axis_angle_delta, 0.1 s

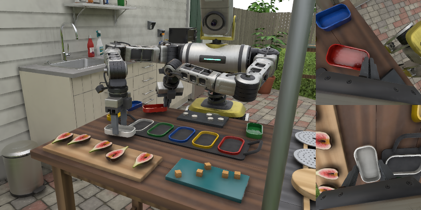R 531 -227 43, 0 0 -100, -99 -12 0, 57. L 223 -172 45, -37 -29 -88, -61 79 0, 2. Base. Camera 1248 250 407, -86 -39 -31, -41 91 0

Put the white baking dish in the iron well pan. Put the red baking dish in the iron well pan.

right position: -1.1 0.3 2.7; rotation: 0.00 0.00 1.00 7.5; gripper: 5.4
left position: 1.6 3.3 2.6; rotation: 0.00 0.00 1.00 4.5; gripper: 0.0
